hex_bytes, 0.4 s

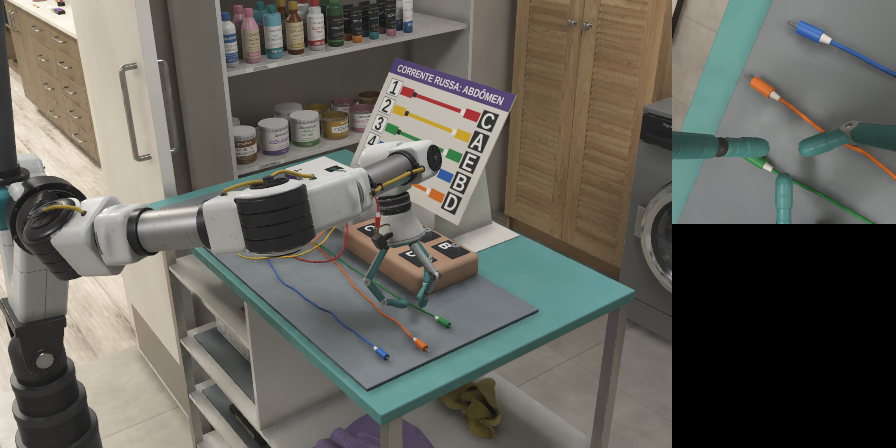R 121 797 1217, 18 95 -26, -47 32 82, 29, tips 0 -21 168, 18 10 167, -18 10 167. Base. Camera 832, -2 44 90, 100 4 0

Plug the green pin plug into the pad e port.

6B87688CD8D37EA74ED61800800800800800800800800800800800800
